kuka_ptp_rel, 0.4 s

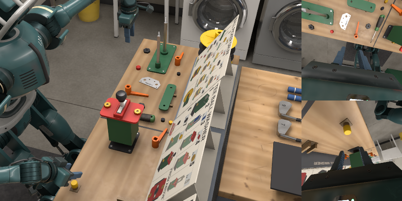R joints 115 90 -132 124 -65 44 -52, 366 -254 103, 23 64 -73, -93 36 2, 46. L joints 112 66 -84 110 -72 111 -132, 381 313 298, 0 1 -100, 0 -100 -1, 39. Torso joints 362. Base. Camera 823 -865 1137, -20 69 -69, 96 29 1

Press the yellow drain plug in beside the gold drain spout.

R: PTP_REL {A1 -3.69, A2 -1.64, A3 -1.97, A4 -4.21, A5 7.40, A6 -1.42, A7 -13.81}
L: PTP_REL {A1 0.03, A2 0.01, A3 0.02, A4 0.06, A5 0.03, A6 0.02, A7 0.06}
